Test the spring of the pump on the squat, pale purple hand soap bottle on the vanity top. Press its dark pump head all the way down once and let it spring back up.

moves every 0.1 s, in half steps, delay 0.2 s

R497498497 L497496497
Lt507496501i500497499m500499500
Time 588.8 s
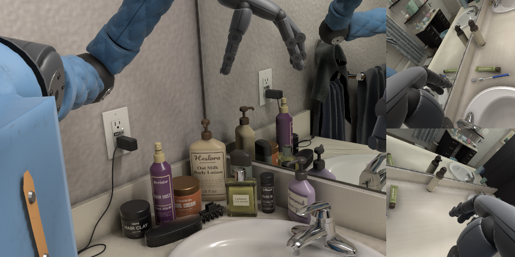C516 R548523319500600500600500500096t517487622i529606624m506607625r482607621e524486240 L527525424500600500400500500096t517513622i529394623m506393625r482393621e449528444

Lt537474501i501488494m500491498r500496499
Lt558444488i503473483m500475493r499487495
Lt549420467i504469477m500467487r497473485
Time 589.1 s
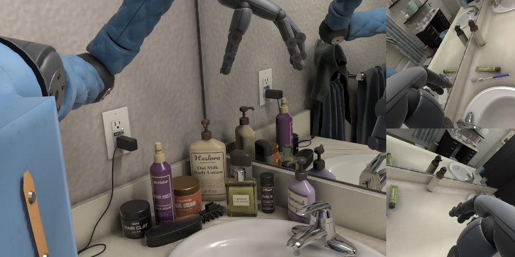C516 R548524319500600500600500500096t517487622i529606624m506607625r482607621e524486240 L527525424500600500400500500096t519512622i529393623m506393625r482393621e449528444

Lt510414454i503477481m500471484r497471480
L497498497t482437464
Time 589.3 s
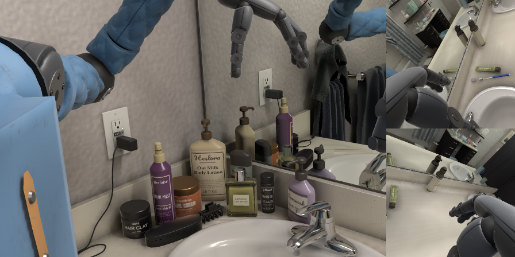C516 R548524319500600500600500500096t517487622i529606624m506607625r482607621e524486240 L527525424500600500400500500095t542498624i530387621m506387624r482390620e449528444

Lt480471484m500490491r499491492
Lt489492497m500496496
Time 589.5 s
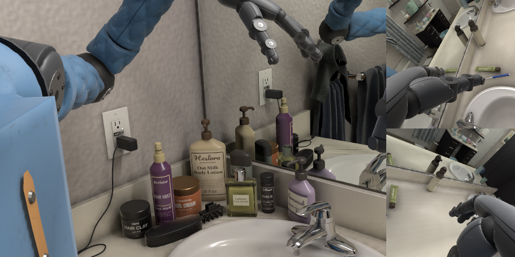C516 R548524319500600500600500500096t517487622i529606624m506607625r482607621e524486240 L527525423500600500400500500052t583430592i532365605m506359612r479367607e449528444

Lt494503507i500504503m500526516r501511509
Lt491511514i499512510m500583515r506560521
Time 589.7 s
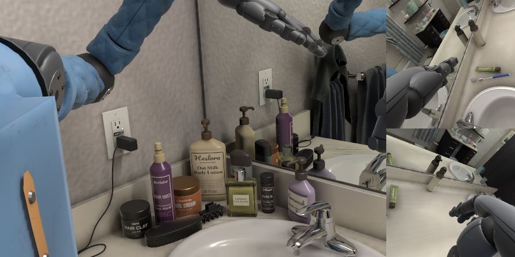C516 R548524319500600500600500500096t517487622i529606624m506607625r482607621e524486240 L527525424500600500400500500028t565401576i533363603m506352606r478359600e449528444

Lt483517516i498521514m500604474r509597492
Lt478518511i498516510m500573445r507584450
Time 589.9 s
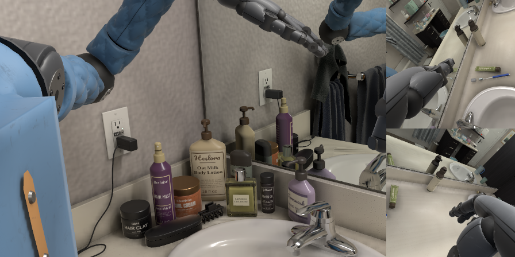C516 R548524319500600500600500500096t517487622i529606624m506607625r482607621e524486240 L527525424500600500400500500024t561401578i532364605m506357610r479361602e449528444

Lt484511505i499509504m500526449r502540441
Li500502500r500506466
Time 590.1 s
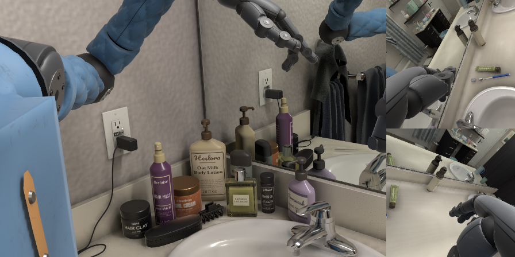C516 R548524319500600500600500500096t517487622i529606624m506607625r482607621e524486240 L527525424500600500400500500000t553410589i531378615m506435616r485422618e449528444

Lt497503502i500501500m500499493
Lt498502502i500499499m500499497
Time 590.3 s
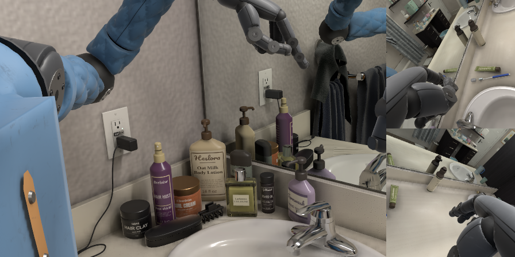C516 R548524319500600500600500500096t517487622i529606624m506607625r482607621e524486240 L527525424500600500400500500000t539420594i530389621m506460573r487463569e449528444

L502502513499496501500t498501500
L507510537499490504500
